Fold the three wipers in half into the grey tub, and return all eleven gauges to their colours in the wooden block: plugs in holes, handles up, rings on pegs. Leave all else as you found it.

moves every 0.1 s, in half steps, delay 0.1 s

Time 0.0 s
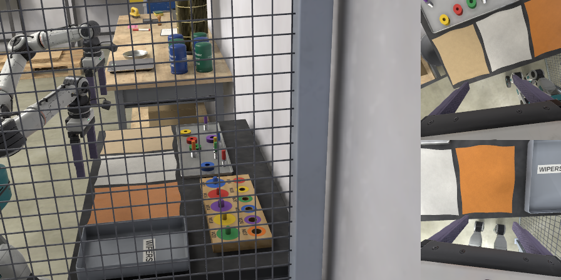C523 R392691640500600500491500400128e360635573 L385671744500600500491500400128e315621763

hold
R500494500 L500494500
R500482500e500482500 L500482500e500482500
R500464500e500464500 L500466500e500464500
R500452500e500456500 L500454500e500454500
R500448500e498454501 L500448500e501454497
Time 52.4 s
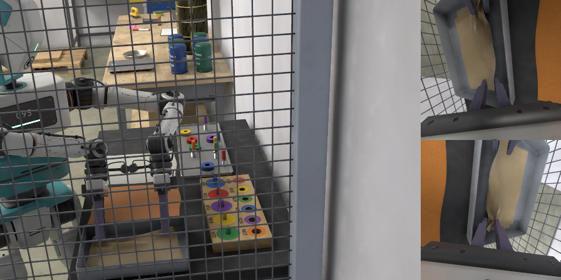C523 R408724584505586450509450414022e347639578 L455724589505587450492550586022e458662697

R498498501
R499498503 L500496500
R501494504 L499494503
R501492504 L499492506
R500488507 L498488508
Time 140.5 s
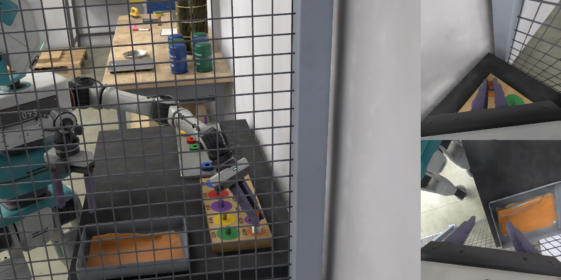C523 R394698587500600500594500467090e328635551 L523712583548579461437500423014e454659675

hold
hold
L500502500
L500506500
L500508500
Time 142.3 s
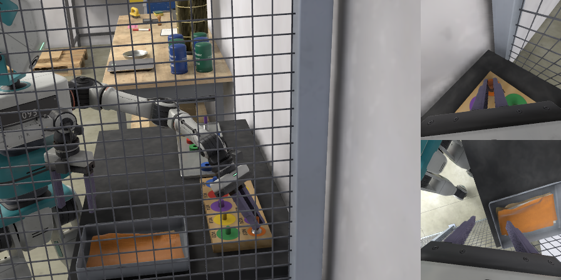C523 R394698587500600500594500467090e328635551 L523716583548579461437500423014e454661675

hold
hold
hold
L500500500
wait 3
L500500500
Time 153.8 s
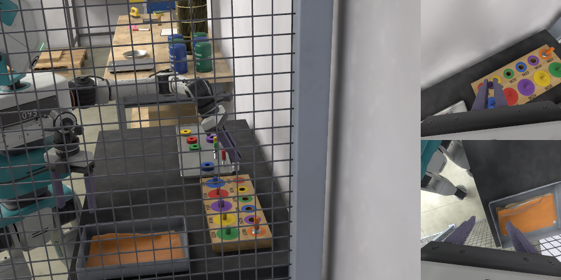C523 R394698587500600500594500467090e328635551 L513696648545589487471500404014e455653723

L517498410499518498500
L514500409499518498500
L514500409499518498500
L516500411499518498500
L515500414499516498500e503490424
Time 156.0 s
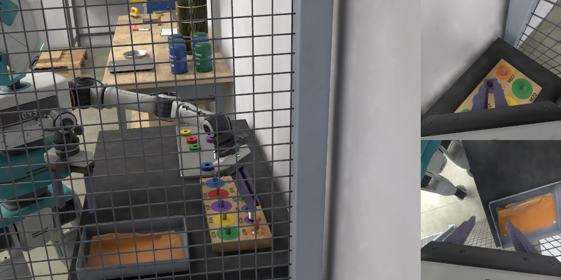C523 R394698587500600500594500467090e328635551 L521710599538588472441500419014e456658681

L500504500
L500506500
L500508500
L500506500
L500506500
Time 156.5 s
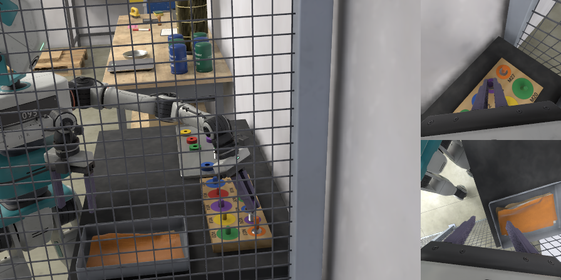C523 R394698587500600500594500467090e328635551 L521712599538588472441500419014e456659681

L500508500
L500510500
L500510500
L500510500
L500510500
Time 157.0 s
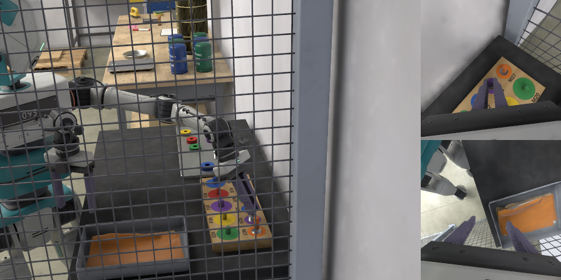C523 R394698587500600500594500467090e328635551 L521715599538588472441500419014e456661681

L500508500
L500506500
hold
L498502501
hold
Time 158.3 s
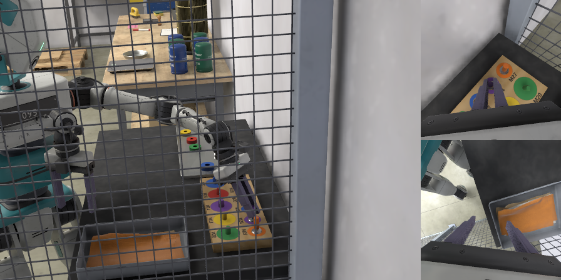C523 R394698587500600500594500467090e328635551 L521717599538588472441500419026e456661681

hold
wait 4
L500492500
L500484500
L500472500
L501462502
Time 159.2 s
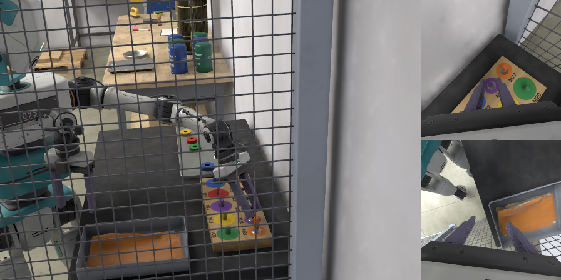C523 R394698587500600500594500467090e328635551 L521715599538588473441500419034e456660681

L498454511500498500500
L496452527500496500500e510474529
L494460552500492500500e512484552
L490474571501486502500e508496571
L488488584499484503500e507502579
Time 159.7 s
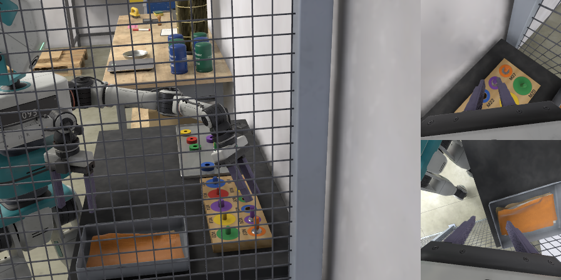C523 R394698587500600500594500467090e328635551 L520704605539588474444500417034e458656688

L487496590499482503500e503498582
L487500593501482502500
L487502590501482502500
L487502590501480502500
L487502593499478503500
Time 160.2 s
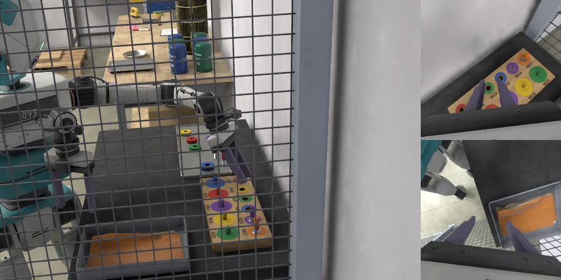C523 R394698587500600500594500467090e328635551 L517702629542588480458500409034e458656710

L487500593499478503500
L487500590502480503500
L487502590502480503500
L486502591501478502500
L486500591501478502500
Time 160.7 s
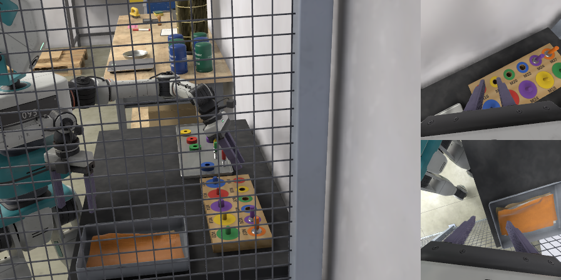C523 R394698587500600500594500467090e328635551 L513702654544589489478499403034e453654730

L487500590501478502500
L488500591499478503500
L487502593499478503500
L486500591501478502500
L484502589501478502500
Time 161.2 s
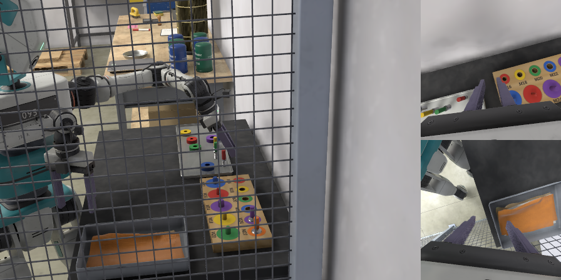C523 R394698587500600500594500467090e328635551 L510702680545589498499498400034e443648747

L487500590501478502500
L488500591501478502500e456482543
L486500591501478502500
L486500591499478503500
L486502591499478503500
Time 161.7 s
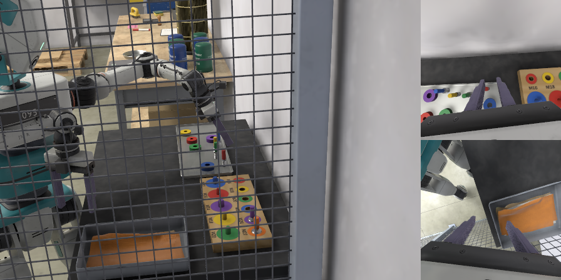C523 R394698587500600500594500467090e328635551 L506702705544590508520499402034e431642760

L487500590501480502500
L486500588501480502500
L486500591501480502503
L487502590501482502500
L486504588501484502500e458496520
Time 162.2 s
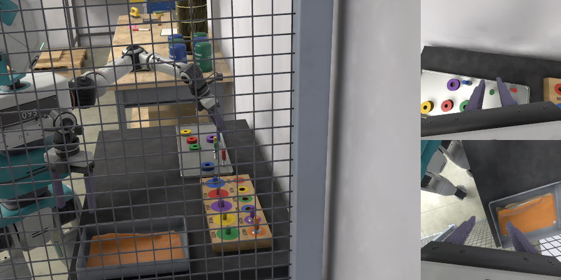C523 R394698587500600500594500467090e328635551 L502702730540590516538499408034e418637768

L488510580500484500500e459496517
L488516570500486500500e467492512
L492530553e483500507
L496540534500496500500
L498546516
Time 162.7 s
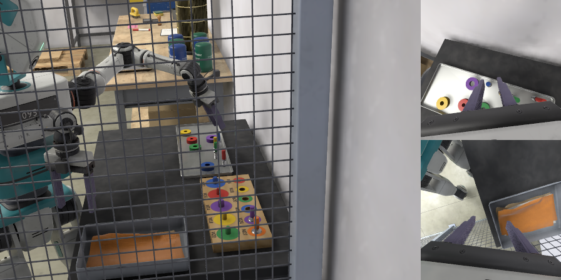C523 R394697587500600500594500467090e328635551 L499706750537591521550500413037e409635772

L499542503
L499536498
L498530501
L500520500
L500512500
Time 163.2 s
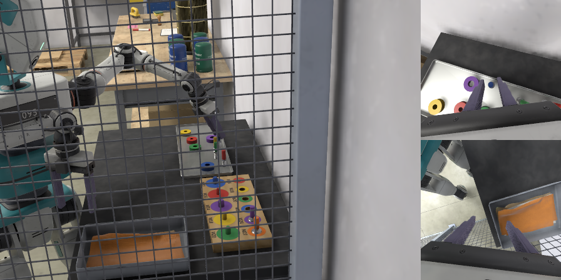C523 R394698587500600500594500467090e328635551 L499718752537591521551500414037e410636771

L500506500
hold
hold
L500500500500500500463
hold
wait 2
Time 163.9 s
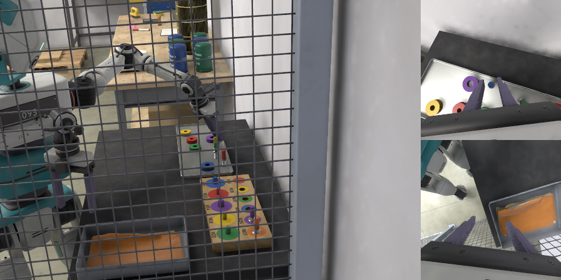C523 R394698587500600500594500467090e328635551 L499719752537591521550499414037e410636771

hold
hold
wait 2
L500494500
L500486500
L500474500
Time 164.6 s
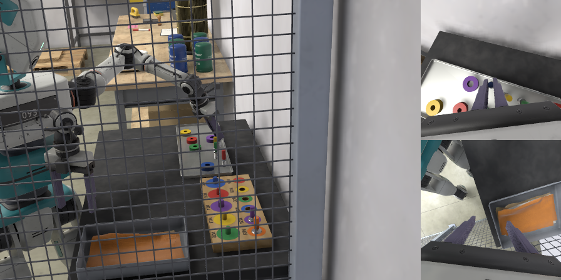C523 R394698587500600500594500467090e328635551 L499717752537591521550499414014e410636771

L500462500
L500450500
L501442494500504500500
L503438479500510500500
L505438461500512500500e508504497
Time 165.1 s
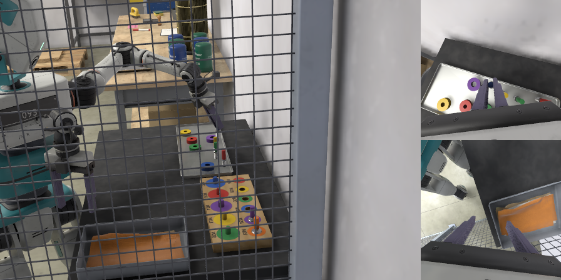C523 R394698587500600500594500467090e328635551 L499705751537591520548499413014e408634772

L510452438500516500500
L515472421500518500500
L515488414502518499500
L516496411500518500500
L516500411500518500500
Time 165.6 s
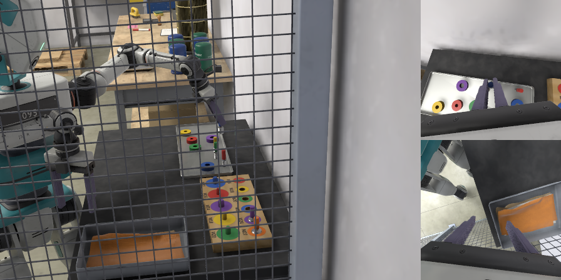C523 R394698587500600500594500467090e328635551 L502696732540590515534500406014e414635769

L514500412500520500500
L513500410500520500500
L513498410499520498500
L516500411499522498500
L514500412500522500500
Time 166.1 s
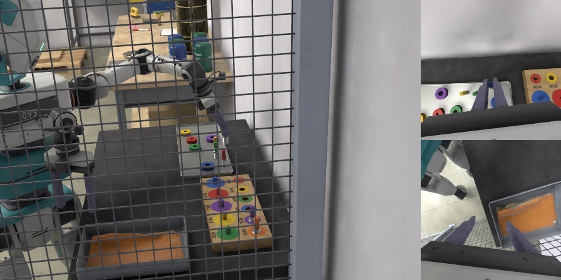C523 R394698587500600500594500467090e328635551 L506696707542590507516500401014e428640761

L514500412500520500500
L516500411500522500500
L516500411499522498500
L513498410499522498500
L513498410499522498500
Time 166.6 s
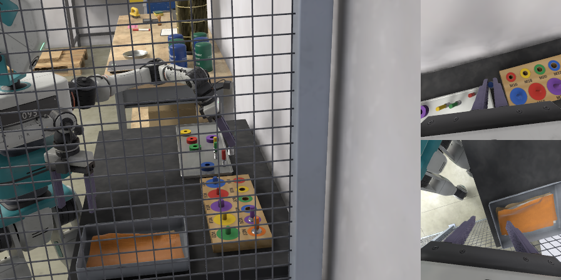C523 R394698587500600500594500467090e328635551 L510696682542591498495500400014e442647749

L514498412500520500500e540518440
L514500412500520500500
L513498410499520498500
L514500412499520498500
L514500412499520498500
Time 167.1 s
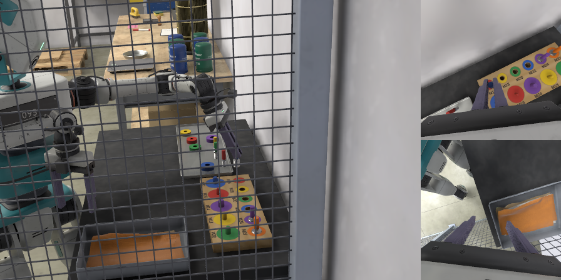C523 R394698587500600500594500467090e328635551 L513696655541591489474500403014e454654728

L514500412499520498500
L513498410499520498500
L512500413500518500500
L513502415500518500500e510500429
L512506420499516498500e508494435
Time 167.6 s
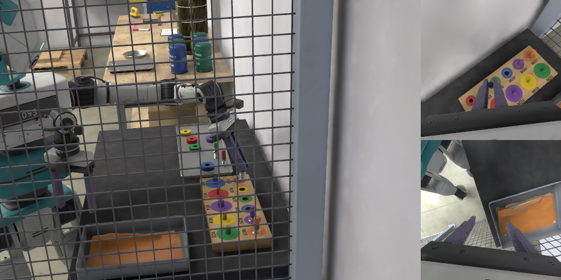C523 R394698587500600500594500467090e328635551 L517697631538591482457500410014e458656707

L510510429499514498500
L508520440499512498500
L507528452499510498500
L505534471499506498500
L502536484499504498500
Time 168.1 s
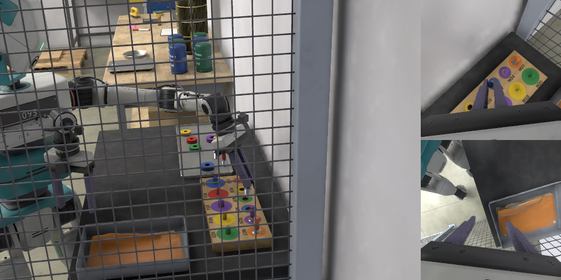C523 R394698587500600500594500467090e328635551 L519703616536591478448500415014e458657695

L501532494
L502528499
L500520500
L498512501
L500504500
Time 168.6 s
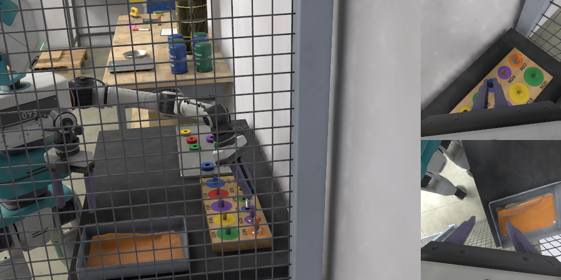C523 R394698587500600500594500467090e328635551 L519710615536590477447500415014e458660695

L500500500
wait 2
L500500500
L499502498
L499504498
L500504500
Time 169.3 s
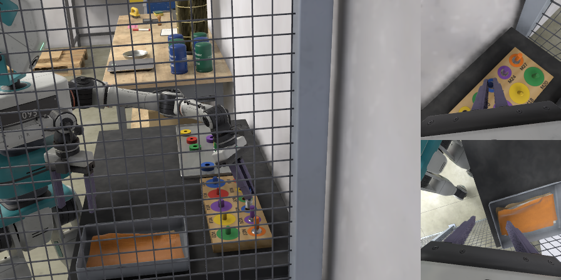C523 R394698587500600500594500467090e328635551 L519710615536590477447500415014e458660695

L500506500
L498506501
L500506500
L500506500
L499508498
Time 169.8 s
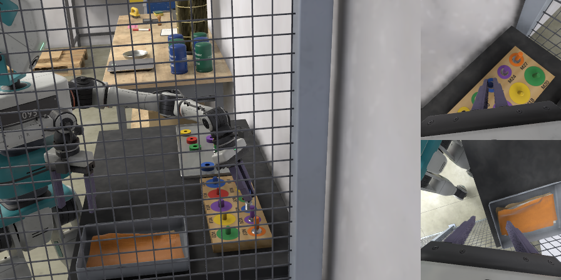C523 R394698587500600500594500467090e328635551 L519712615536590477447500415014e458661695

L500508500
L500510500
L500510500
L500510500
L500508500
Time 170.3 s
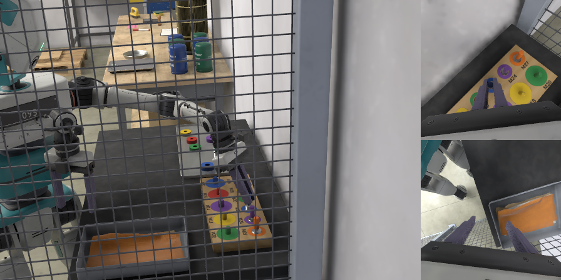C523 R394698587500600500594500467090e328635551 L519715615536590477447500415014e458662695

L500508500
L500506500
L500504500
L498502501
L498502501
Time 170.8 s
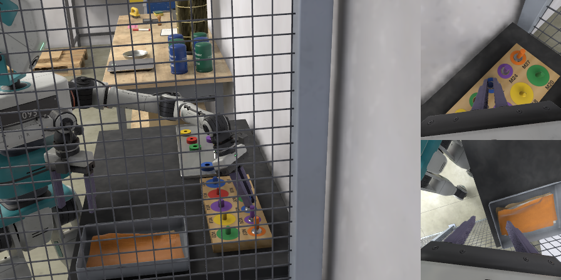C523 R394698587500600500594500467090e328635551 L519717615536590477447500415014e457663695

L500502500501500502500
hold
hold
L500502500500500500520
hold
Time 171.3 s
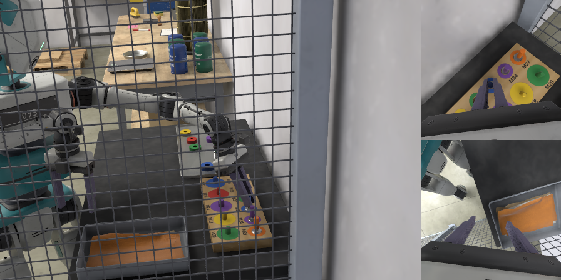C523 R394698587500600500594500467090e328635551 L519717615536591478447500415014e457663695

L500500500
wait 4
L500500500
hold
hold
L501494502
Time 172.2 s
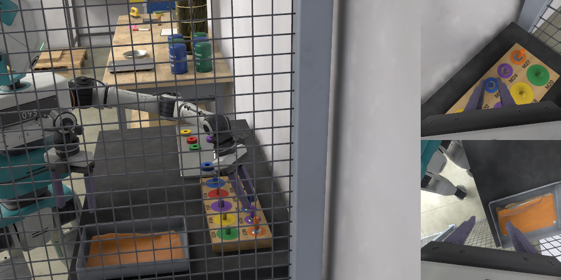C523 R394698587500600500594500467090e328635551 L519717615536591478447500415034e457663695

L501486502
L500472500
L498462501
L498454511
L495452525500496500500
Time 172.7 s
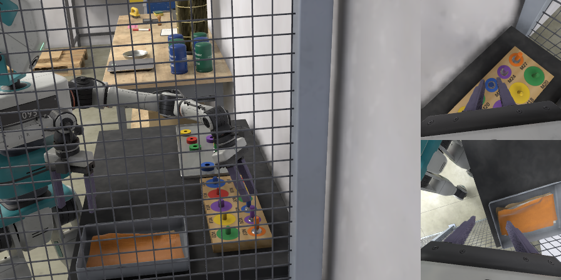C523 R394698587500600500594500467090e328635551 L519709616536591478447500415034e458660696

L489460548500490500500
L485474572500488500500e500488569
L484488585500486500500e497488579
L482496589499482503500
L482502589499482503500
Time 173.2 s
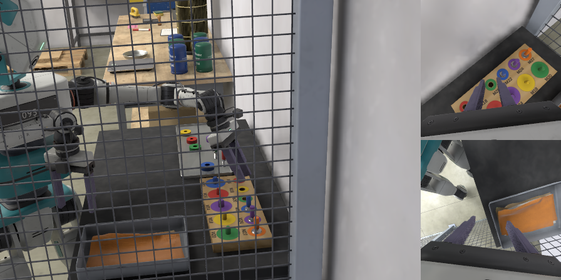C523 R394698587500600500594500467090e328635551 L516702633539590481456500410034e458657709

L482502589501482502500
L482500589501480502500
L482500589500480500500
L480502590500480500500
L480502590501480502500
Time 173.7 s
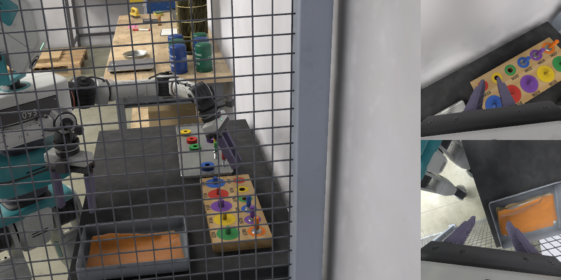C523 R394698587500600500594500467090e328635551 L511702657542590488474500404034e453655731

L482500589501478502500
L482500589501478502500
L482500589501480502500
L480500590501480502500
L482500589500480500500
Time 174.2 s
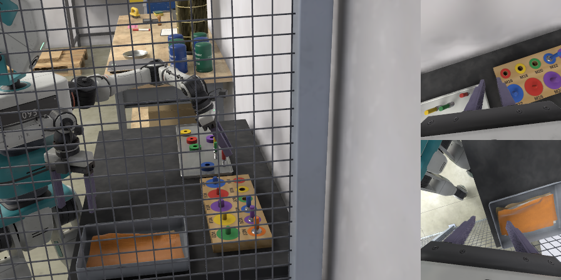C523 R394698587500600500594500467090e328635551 L505702684543590498495500400034e439645752

L482502589500480500500e448472551
L480500590501480502500
L482500589501482502500
L482502589501482502500
L481504584500482500500
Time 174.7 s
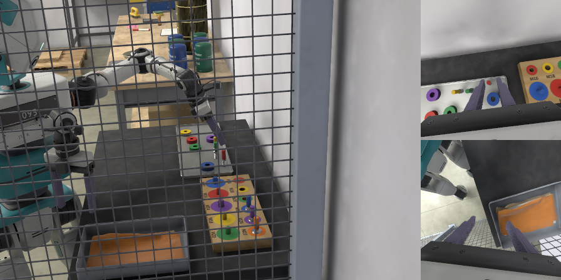C523 R394698587500600500594500467090e328635551 L500702707543590505512500401034e427639762

L482510579500486500500
L486518569500488500500
L488530551501492502500
L493542533501496502500
L498544516500498500500
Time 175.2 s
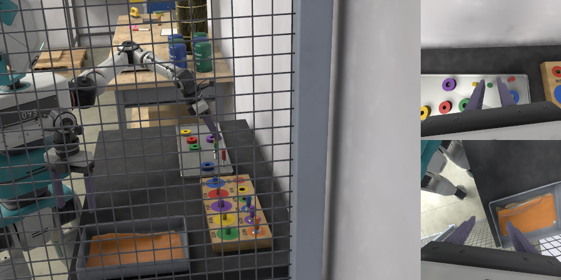C523 R394698587500600500594500467090e328635551 L496709725541591510523500403034e414633769

L501542504
L500536500
L500530500
L499520498
L499512498
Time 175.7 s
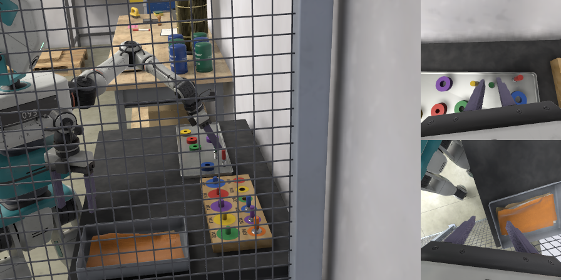C523 R394698587500600500594500467090e328635551 L496718726542590510523500403034e416633768

L500506500
hold
hold
L500500500500500500466
hold
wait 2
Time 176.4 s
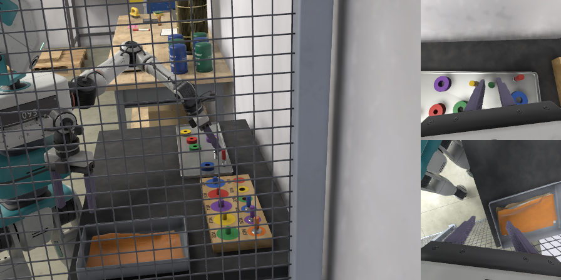C523 R394698587500600500594500467090e328635551 L496719726542590510523500403034e416633768

hold
hold
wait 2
L499494498
L499486498
L500474500e492506505
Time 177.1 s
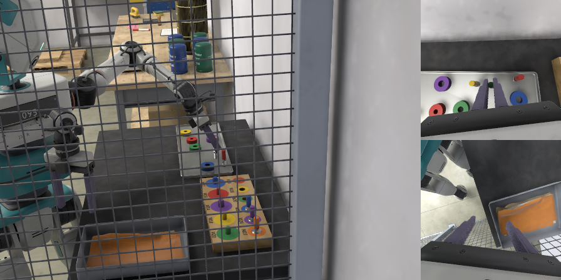C523 R394698587500600500594500467090e328635551 L496718726542590510523500403014e416633768

L501462502e488506508
L500452500e489496505
L501442497500504500500e491492501
L504438481500508500500
L509438463500512500500
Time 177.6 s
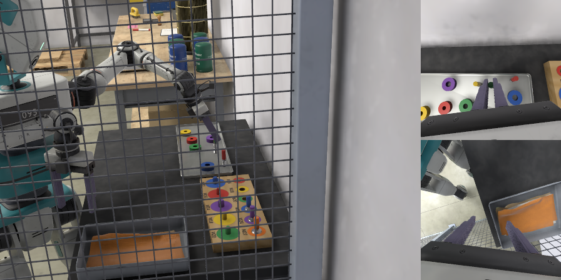C523 R394698587500600500594500467090e328635551 L496707725542590509522500402014e413633769

L515454440500514500500
L519472423500516500500
L521488415500516500500
L521496415500518500500
L521498412500518500500
